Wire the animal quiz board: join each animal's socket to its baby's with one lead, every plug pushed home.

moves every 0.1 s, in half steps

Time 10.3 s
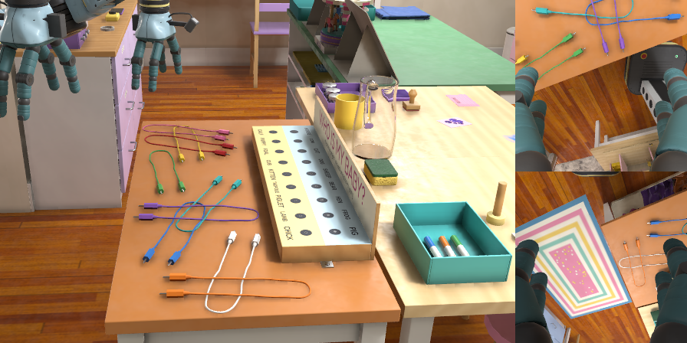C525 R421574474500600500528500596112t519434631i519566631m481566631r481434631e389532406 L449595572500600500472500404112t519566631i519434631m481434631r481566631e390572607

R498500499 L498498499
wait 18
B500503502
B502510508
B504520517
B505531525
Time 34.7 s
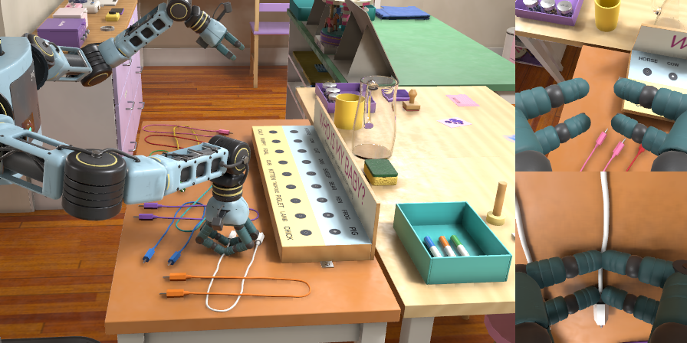C525 R488675528500600500402500518000t519495609i519507608m481508608r481491608e439609471 L488613693573564523530500405018t519517609i519483609m481483609r481517609e384621680

R499490496
R499478498
R498458499t500506496i500491494m500493495r500508495
R498446499t500503498i500495497m500496498r500504498
R498454499m500497498r500503498
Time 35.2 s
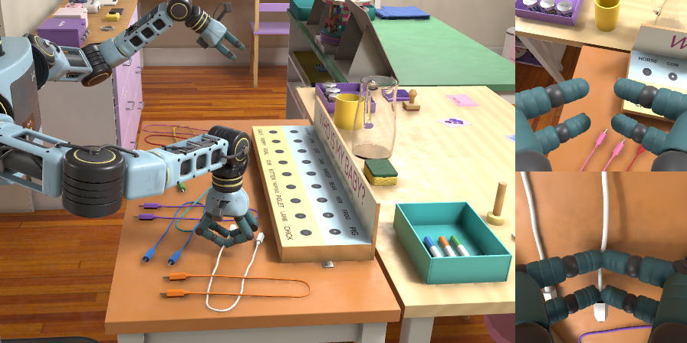C525 R488669528500600500402500517000t519495609i519507609m481508608r481491609e439607470 L488613692573564523530500405018t519517609i519483609m481483609r481517609e384621680

Rm500497498
Ri500495497
R498498499
hold
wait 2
R499450498497492495500
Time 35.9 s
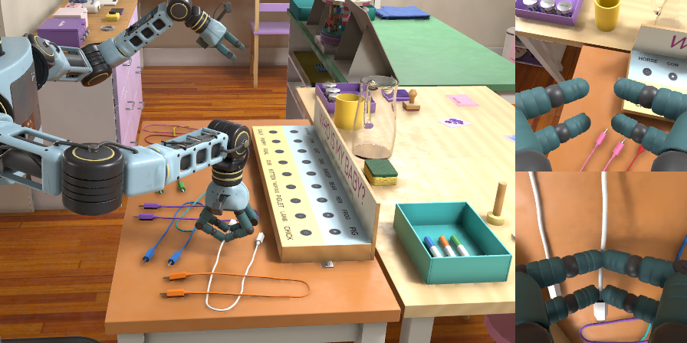C525 R488667528500600500402500517000t519495609i519507609m481508609r481491609e439605470 L488613692573564523530500405018t519517609i519483609m481483609r481517609e384621680

R502402499491484488500
R508372500484470477500e503440503
R515374500475458469500e502436506
R526390497471452462500e503440512
R536406497468448459500m500498499r500503499e501448510
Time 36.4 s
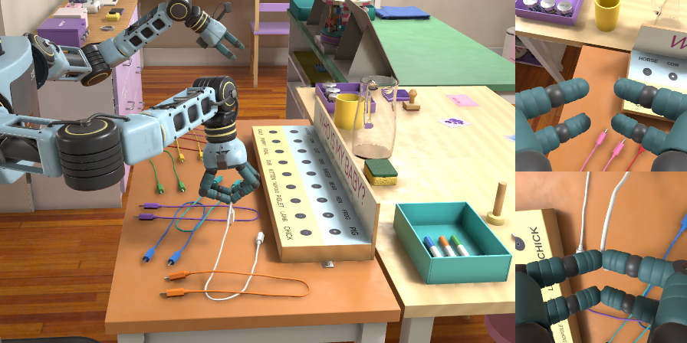C525 R491644528520597488402519492000t519495609i519507609m481506607r481493607e439595470 L488613693573564523530500405018t519517609i519483609m481483609r481517609e384621680

R548422495468448459500t500504497i500494496m500497498r500503498
R557436495468450457500i500493495r500504498
R563450496468452457500t500505497m500496498
R563464496467452455500t500505496i500492494m500496497r500504497
R564478498467452453500t500506496i500491494m500495497r500505497
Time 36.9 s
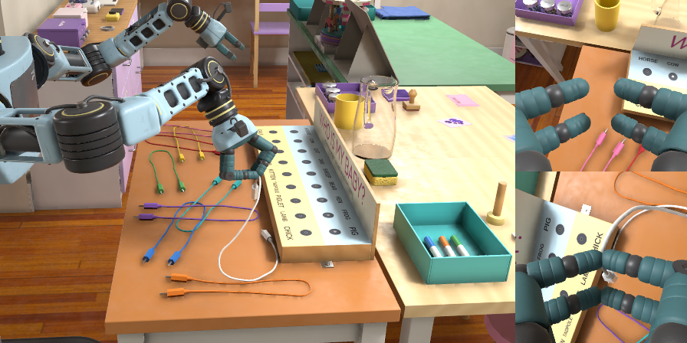C525 R505632527553583480421539453000t519495609i519507609m481506607r481494607e439589471 L488613692573564523530500405018t519517609i519483609m481483609r481517609e384621680

R562490498467454453500i500491493m500494496r500506496
R560498499466456451500t500506495i500490493
R556502502464458452500t500507495i500489492m500494495r500506495
R553504505462458452500
R551504505460460453500
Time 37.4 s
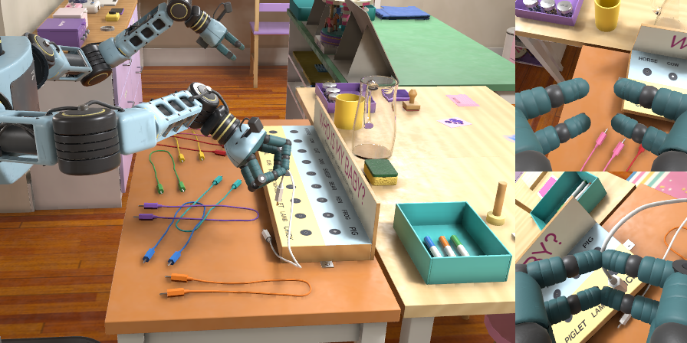C525 R518631528582555483454544422000t519495609i519507609m481505607r481494607e438590469 L488613692573564523530500405018t519517609i519483609m481483609r481517609e384621680

R550504508460460453500
R548506508458462451500
R542508510457462454500
R536510509455464454500
R527516507455464454500
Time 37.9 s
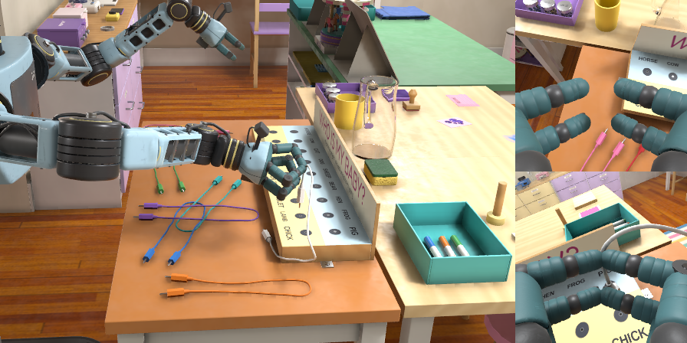C525 R527631530597522495489526404000t519495609i519507609m481505607r481494607e439593469 L488613692573564523530500405018t519517609i519483609m481483609r481517609e384621680

R519526503453466457500
R511550501459470463500
R504568499466476472500e507536511
R499560498478484481500
hold
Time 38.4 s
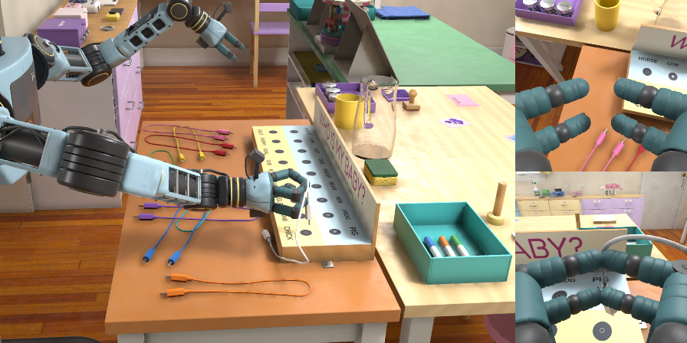C525 R530641531600501510510501400000t519495609i519507609m481505607r481494607e439599470 L488613692573565523530500405018t519517609i519483609m481483609r481517609e384621680

hold
R498502499
hold
hold
hold
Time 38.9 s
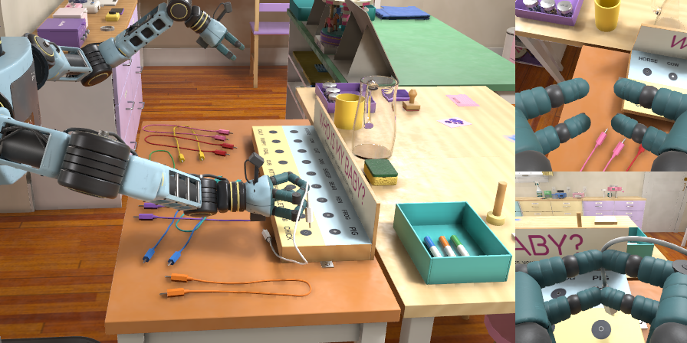C525 R530641531599500511511500401000t519495609i519507609m481505607r481494607e440600471 L488613692573564523530500405018t519517609i519483609m481483609r481517609e384621680

B501498500
B501497500
B502496500
B503495499
B504493499
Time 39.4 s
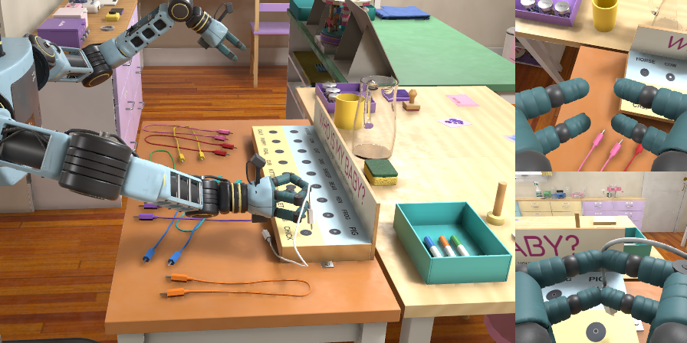C525 R531641529599500510510500401000t519495609i519507609m481505607r481494607e441600469 L489613691573564523530500405018t519517609i519483609m481483609r481517609e385621679

B504492500
B504491500
B505491499
B505490499
B505490500
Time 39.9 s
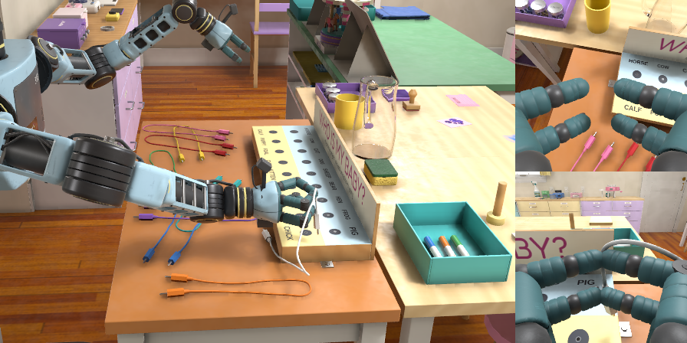C525 R534641524599500510510500401000t519495609i519507609m481505607r481494607e443600465 L492614686573565523530500405018t519517609i519483609m481483609r481517609e388621674

B505491500
B505491499
B504492499
B504492500
B503493500
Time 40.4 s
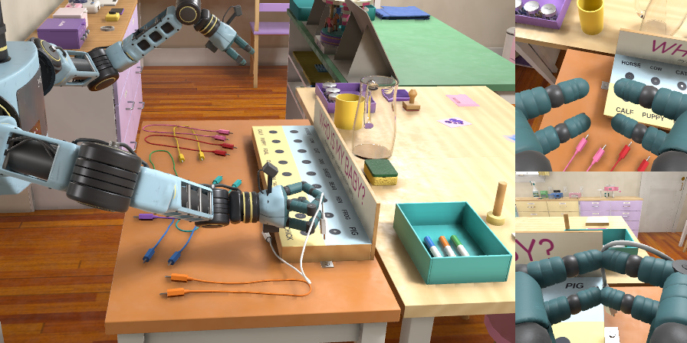C525 R536641520599500510510500401000t519495609i519507609m481505607r481494607e446600460 L495613681573564523530500405018t519517609i519483609m481483609r481517609e391621670

B503494500
B502496500
hold
hold
hold
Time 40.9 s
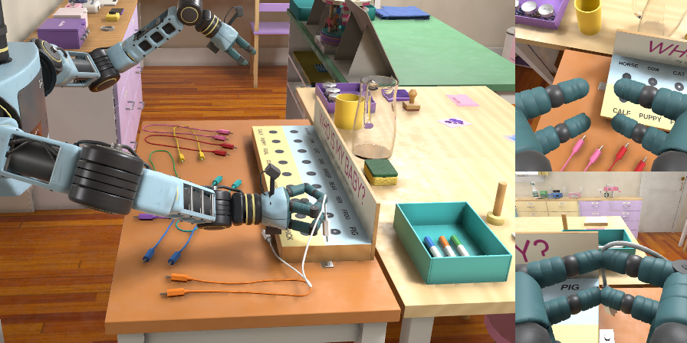C525 R537641518599500510510500401000t519495609i519507609m481505607r481494607e447600458 L496613680573564523530500405018t519517609i519483609m481483609r481517609e392621668

hold
hold
hold
R498472499511510510500t500506495i500491493m500495496r500505496
R497450497520520520500t500499497i500498496m500501499r500499499
R496442493531530529500t500491500i500507499m500509502r500492502
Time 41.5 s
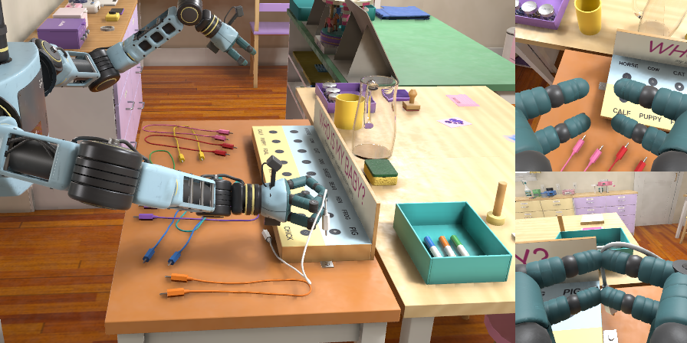C525 R537637518600506504504507400000t519494608i519507608m481506607r481493607e447599458 L496613680573564523530500405018t519517609i519483609m481483609r481517609e392621668

R494452487536536536500t500488500i500511500m500512502r500489502
R491470482541538539500t500489501i500511501
R489484474542540541500t500494500
R487490466542540541500t500498500
R485494460542540541500i500501500
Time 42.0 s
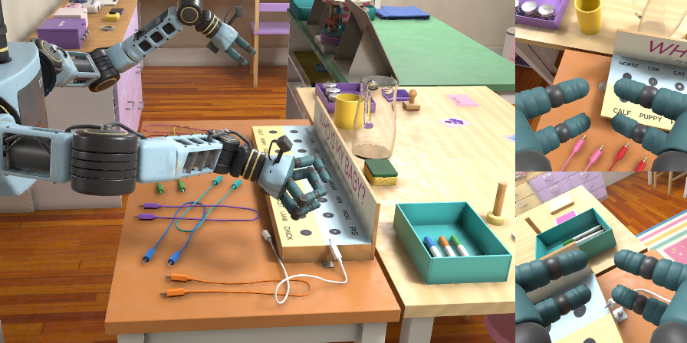C525 R536633513593534483472531409020t519482609i519518609m481517609r481483609e447594459 L496613680573564523530500405018t519517609i519483609m481483609r481517609e392621668

R484494457542540541500
R484496457542540541500
R484496457542540541500
R486496456542540541500
R486496456542540543500
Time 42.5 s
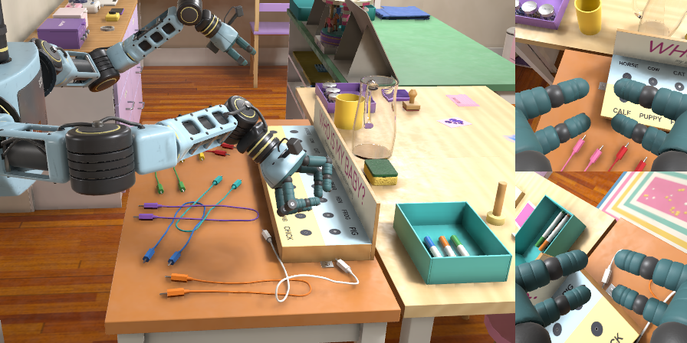C525 R533633504572564474439542433020t519482609i519518609m481517609r481483609e446592458 L496613680573564523530500405018t519517609i519483609m481483609r481517609e392621668

R486496454542540543500
R486496454542540541500
R486496454542540541500
R486498456542540541500
R487502460542540541500
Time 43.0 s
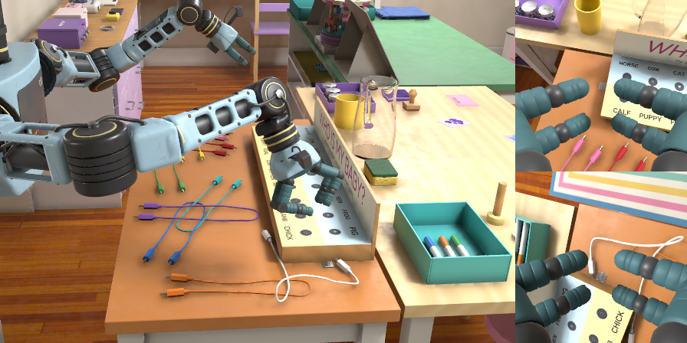C525 R530633496546586480415537463020t519482609i519518609m481518609r481483609e446591458 L496613680573564523530500405018t519517609i519483609m481483609r481517609e392621668

R491512467540540541500
R493526473539540539500
R495556483536536536500
R497580488530528527500
R498570492519518518500e511526520
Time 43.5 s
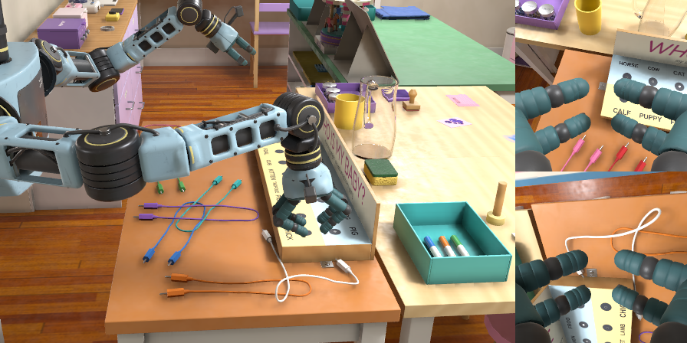C525 R528642492516599498401516497020t519482609i519518609m481518609r481483609e448595462 L496613680573564523530500405018t519517609i519483609m481483609r481517609e392621668

hold
hold
hold
hold
R498500499
R497500497
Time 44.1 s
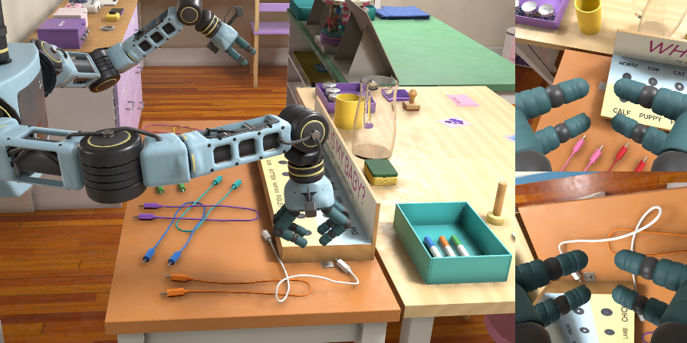C525 R528646491514599500401514500020t519482609i519518609m481518609r481483609e449597463 L496613680573564523530500405018t519517609i519483609m481483609r481517609e393621668

R496500493 B500500502
R494500487500502500500 B500500504
R491498482500504500500 B500500507
R489498476 B500500509
R488498470500506500500 B500500511
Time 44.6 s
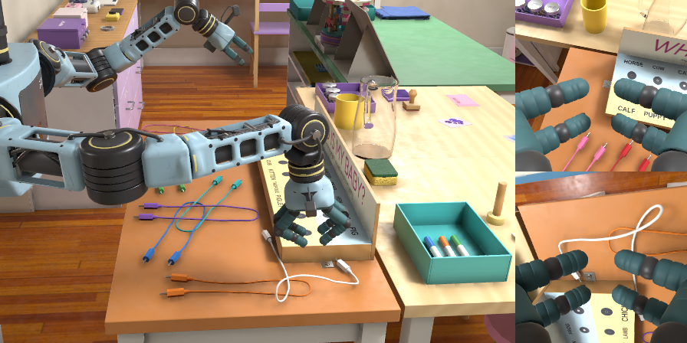C525 R528646492514599500401514500020t519482609i519518609m481518609r481483609e449597462 L494613682573564524531500405018t519517609i519483609m481483609r481517609e390621669

R486500462500506500500 B500500513
R484500457500508500500 B500500515
R481500451500508500500 B500500516
R480498447500508500500 B500500518
R478498442500510500500 B500500520
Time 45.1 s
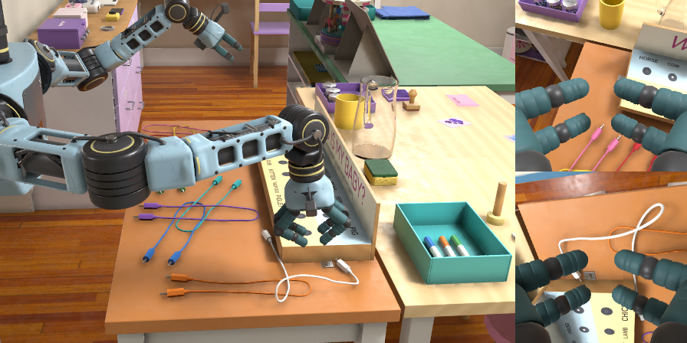C525 R528646493514599500401514499020t519482609i519518609m481518609r481483609e451597460 L485613690571564528537500407018t519517609i519483609m481483609r481517609e384621670

R477498438500510500500 B500500521
R476500434500512500500 B500500522
R476500432500512500500 B500500523
R475500430500512500500 B500500524
R475500428501512502500 B500500525
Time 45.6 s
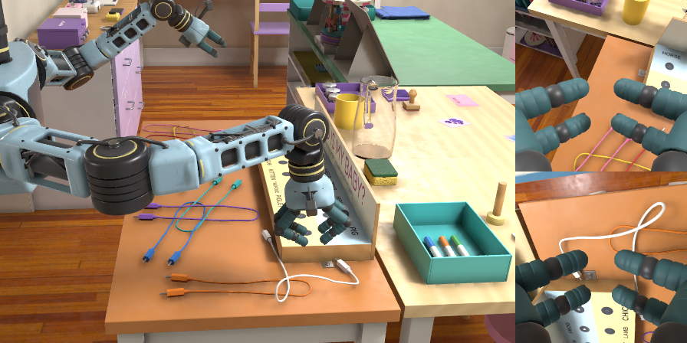C525 R528646493515599500401515499020t519482609i519518609m481518609r481483609e452598457 L473613700568564534545500411018t519517609i519483609m481483609r481517609e373621672

R472500427501512502500 B500500525
R472498427501512502500e470494456 B500500525
R472498425500514500500 B500500525
R474498426500514500500 B500500525
R474498426500512500500 B500500524
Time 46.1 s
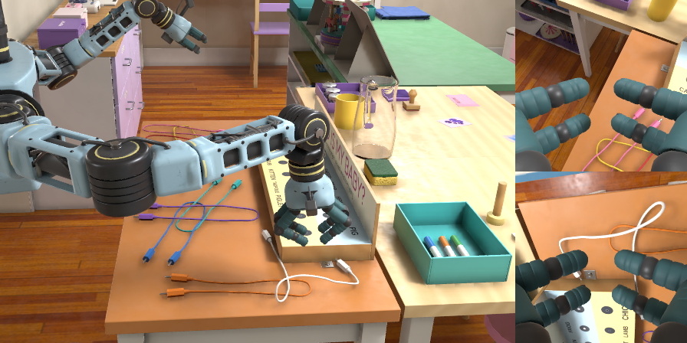C525 R528646493514599501401514500020t519482609i519518609m481518609r481483609e453598455 L458613709565564540553500415018t519517609i519483609m481483609r481517609e362621672

R475500428498512501500 B500500523
R476500432498512501500 B500500523
R476500434498512501500 B500500522
R477500438500510500500 B500500521
R478498442500510500500 B500500519
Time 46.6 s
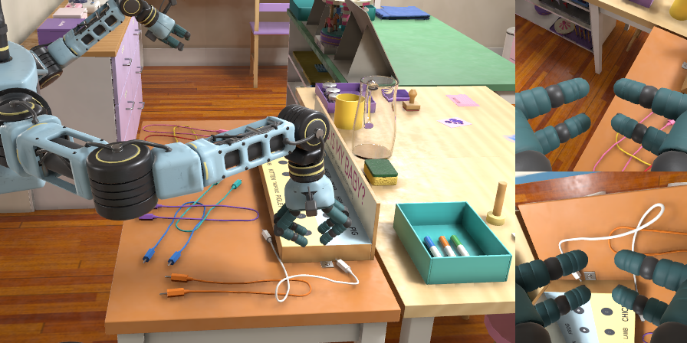C525 R528646492514599500401514499020t519482609i519518609m481518609r481483609e454598454 L445613717562564545559500419018t519517609i519483609m481483609r481517609e352621672

R480498447500508500500 B500500518
R483498451500508500500 B500500516
R484500457500508500500 B500500514
R486500462 B500500512
R487500468501506502500 B500500510
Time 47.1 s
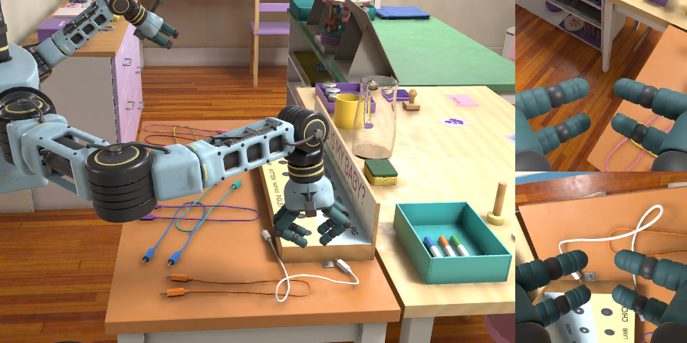C525 R528646492515599500401515500020t519482609i519518609m481518609r481483609e454599454 L436613721559564548563500423018t519517609i519483609m481483609r481517609e345621671

R489498476 B500500508
R493498481500504500500 B500500505
R494498487 B500500503
hold
hold
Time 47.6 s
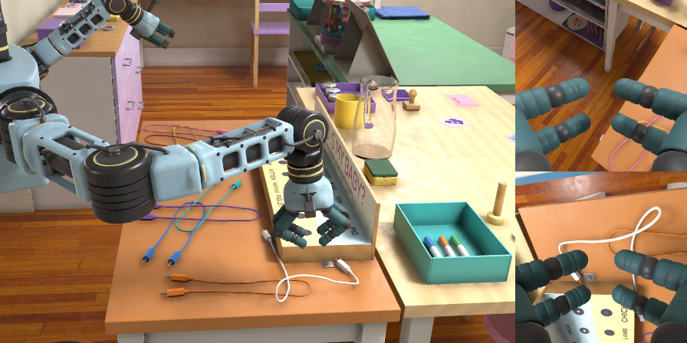C525 R528646491514599500401514500020t519482609i519518609m481518609r481483609e454599453 L433613722558564549564500424018t519517609i519483609m481483609r481517609e343621671

hold
R496494501496506485500
R496490501492514469500
R494488502487518450500
R494490502488520439500
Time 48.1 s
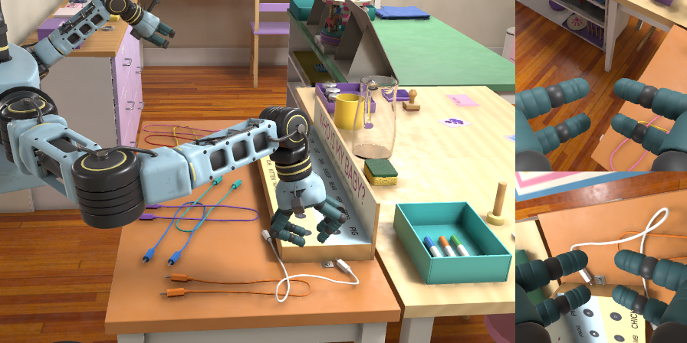C525 R528644491532595493405532506020t519482609i519518609m481518609r481483609e450599450 L433613722558564549564500424018t519517609i519483609m481483609r481517609e343621671

R497494505492514430500
R498498507497508426500
R501498510503496427500
R503500512508488428500
R506500513513476430500
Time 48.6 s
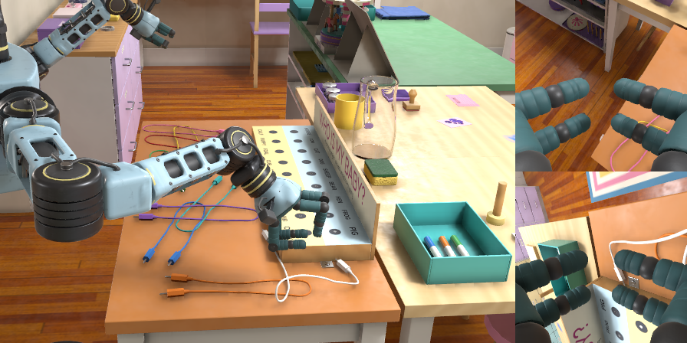C525 R530643492574567492433574508020t519482609i519518609m481518609r481483609e438600442 L433613722558564549564500424018t519517609i519483609m481483609r481517609e343621671

R508502514516468434500
R510502516519456441500e439504475 Le502502499
R513502517520448449500e447510479 Le502502499
R514502515521440461500e457518487
R516504514519436470500
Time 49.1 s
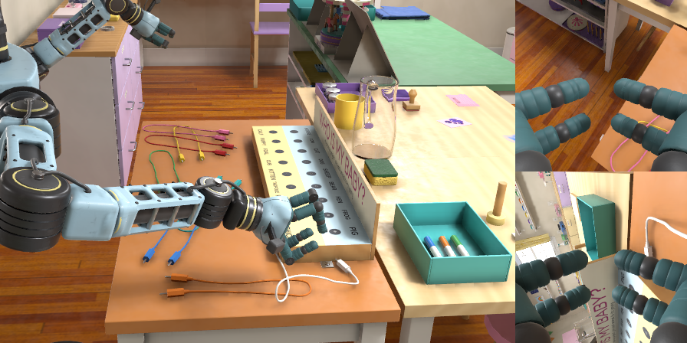C525 R533643497590534526464593503020t519482609i519518609m481518609r481483609e427601437 L433613722558564549564500424018t519517609i519483609m481483609r481517609e343621671

R515506510516432483500
R517506510511430493500
R519504509505430505500
R523500510499430513500
R524494514492434523500
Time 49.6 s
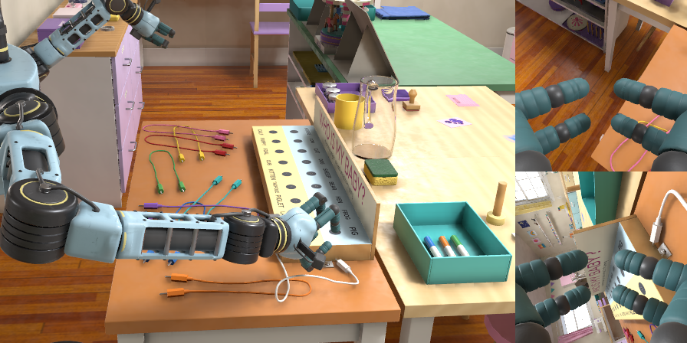C525 R536644500571529564466594494020t519482609i519518609m481518609r481483609e429606438 L433613722558564549564500424018t519517609i519483609m481483609r481517609e343622671

R525492516482438532500
R524494520472450541500
R522496521461462548500
R520496522451478550500e590474565
R520494520445492550500e583464569 Le498494501
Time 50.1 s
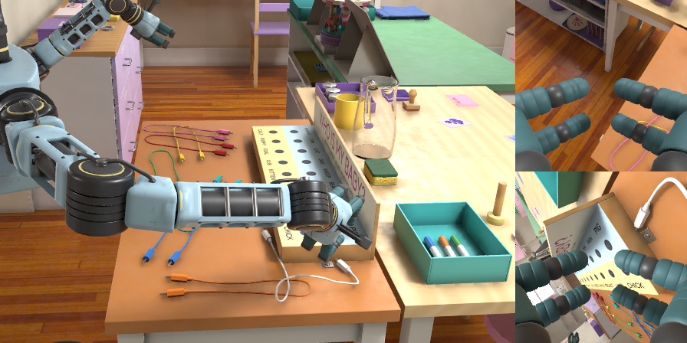C525 R540644505534558574449578463020t519482609i519518609m481518609r481483609e447602448 L434613722558564549564500424018t519517609i519483609m481483609r481517609e343622671

R517492518441508545500
R514492515440520541500
R512494513441530534500
R507496513442538530500
R505498511443544526500
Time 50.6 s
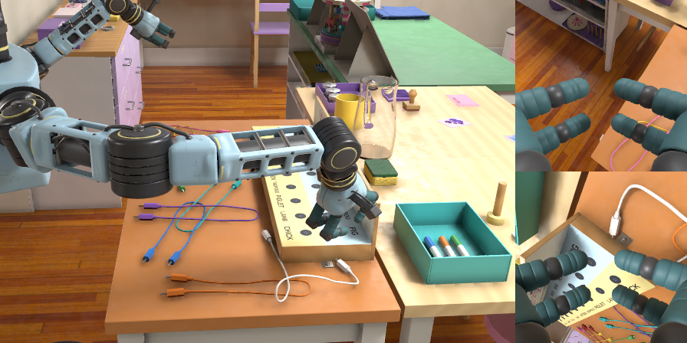C525 R543644507518591537423536448020t519482609i519518609m481518609r481483609e460594461 L434613722558564549564500424018t519517609i519483609m481483609r481517609e342621671

R503500510446546523500
R502504508453542519500
R500510506462536512500
R499508504477524506500
hold
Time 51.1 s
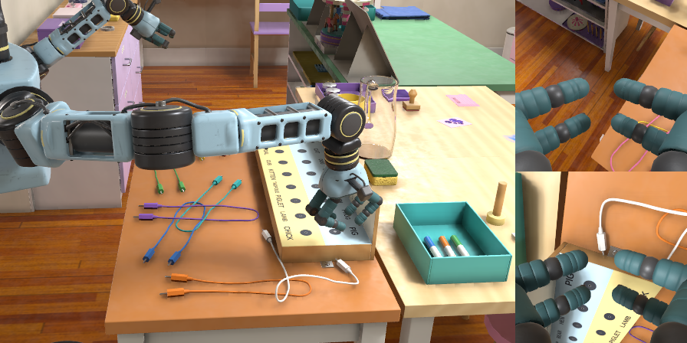C525 R544645508513599507408515463020t519482609i519518609m481518609r481483609e466589472 L434613722558565549564500424018t519517609i519483609m481483609r481517609e342621671

R498500499496504501500
hold
hold
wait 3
R497500503
hold
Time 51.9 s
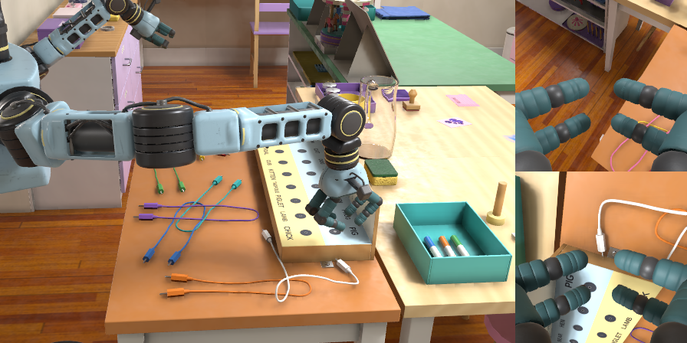C525 R544646508513599505408514464020t519482609i519518609m481518609r481483609e467589473 L433613722558564549564500424018t519517609i519483609m481483609r481517609e342621671

hold
hold
hold
R508530492500502500500t500501499i500499499m500499499r500501499
R519564487500506500500t500503498i500495497m500495497r500505497
R528590482500508500500t500501499i500498499m500498499r500502499
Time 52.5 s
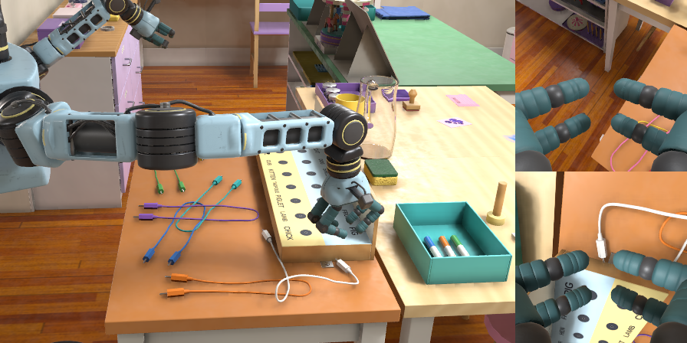C525 R546651507513599505407514466016t519484608i519516608m481515607r481485607e467590474 L433613722558564549564500424018t519517609i519483609m481483609r481517609e342621671

R528600482500508500500t500503499i500495498m500495498r500505498
R523600484499508498500t500499502i500501502m500501502r500499502
R517598487499508498500t500501500i500498500m500498500r500502500
R510580491t500500501i500501502m500502502r500498502
R505560495
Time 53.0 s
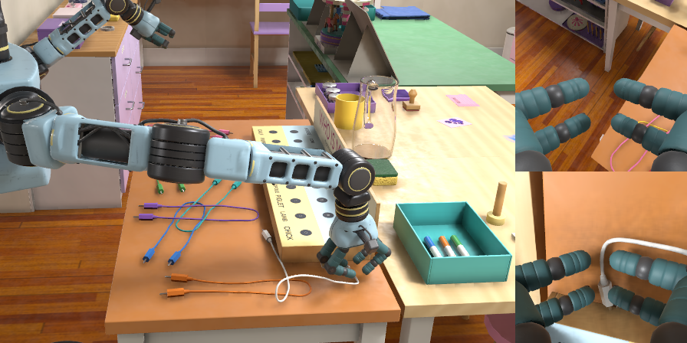C525 R550671504513599504405513470014t519485608i519515608m481514608r481486608e471599481 L433613722558564549564500424018t519517609i519483609m481483609r481517609e342621671

R499538498t500500501
R498526499
hold
hold
Ri500501501
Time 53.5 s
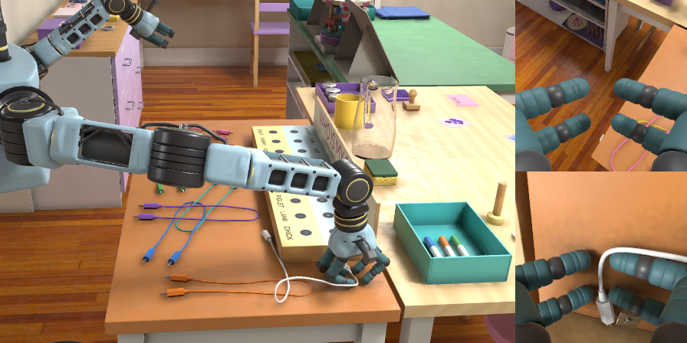C525 R550675504513599504405514471014t519485609i519514608m481515608r481485609e471601482 L433613722559564549564500424018t519517609i519483609m481483609r481517609e342621671

Rt500505500i500496501m500496501r500505500
hold
Rt500505500r500505500
Rt500505500i500496501m500496501r500505500
Rt500505500i500496501m500501501r500499500
